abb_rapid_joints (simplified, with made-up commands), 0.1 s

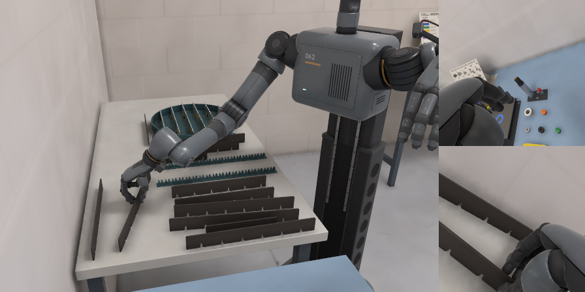R joints 29 20 -21 71 -5 -76 67, 676 -295 46, 0 0 -100, 73 -68 0, 11, tips 17 33 124, 25 60 124, 6 60 125, -13 40 67. L joints 69 126 -57 106 -68 64 -171, 469 415 454, 1 1 -100, -100 -9 -1, 96, tips 17 13 122, 29 -106 123, 6 -107 125, -18 -107 121. Torso joints 752. Base. Camera 1161 634 725, -60 -67 -44, -74 67 0
T_ROB_R: MoveAbsJ [29.3,19.9,-21.2,71.2,-4.9,-76.0,67.3], v10, fine, tool0;
T_ROB_R: g_MoveTo 11.3;
T_ROB_R: Set_thumb [17.1,32.5,123.9];
T_ROB_R: Set_index [24.7,60.3,124.5];
T_ROB_R: Set_middle [5.6,60.3,125.0];
T_ROB_R: Set_ring [-13.1,40.5,66.6];
T_ROB_L: MoveAbsJ [69.2,125.7,-56.7,105.9,-68.5,63.6,-170.6], v10, fine, tool0;
T_ROB_L: g_MoveTo 96.0;
T_ROB_L: Set_thumb [16.9,12.6,122.0];
T_ROB_L: Set_index [29.1,-106.0,123.5];
T_ROB_L: Set_middle [5.6,-106.9,124.6];
T_ROB_L: Set_ring [-18.0,-107.0,121.0];
Set_torso [751.9];
Set_base [0.0,0.0,0.0];

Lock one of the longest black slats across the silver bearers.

T_ROB_R: MoveAbsJ [29.2,19.9,-21.2,71.3,-4.9,-76.0,67.3], v10, fine, tool0;
T_ROB_R: g_MoveTo 8.3;
T_ROB_R: Set_thumb [17.1,35.5,123.4];
T_ROB_R: Set_index [24.7,58.2,124.5];
T_ROB_R: Set_middle [5.6,57.3,124.5];
T_ROB_R: Set_ring [-13.3,40.4,66.7];
